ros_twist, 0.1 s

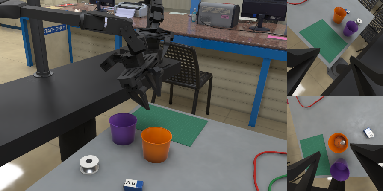R 484 -123 193, 27 20 -94, 15 -97 -17, 66. L 290 158 209, 33 -53 -78, -78 -62 9, 66. Camera 855 -665 513, -53 73 -43, 80 60 3

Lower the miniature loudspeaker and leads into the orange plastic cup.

finished: true
